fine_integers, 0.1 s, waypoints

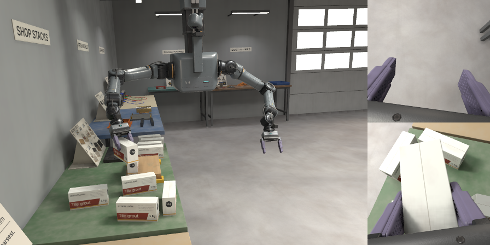R 633 -517 270, 60 26 -75, 40 -92 0, 62. L 489 368 109, 60 -12 -79, -19 -98 0, 94. Base. Camera 2016 -490 688, -96 19 -22, 20 98 -4
63259,-51718,27013,-27572,-5790,-10347,6235,48928,36798,10894,28993,-2858,9957,9400,0,0,0

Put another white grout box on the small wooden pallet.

63342,-51789,27359,-27616,-5692,-10399,4935,49065,36678,10990,28911,-2737,9982,9400,1528,12641,-1683
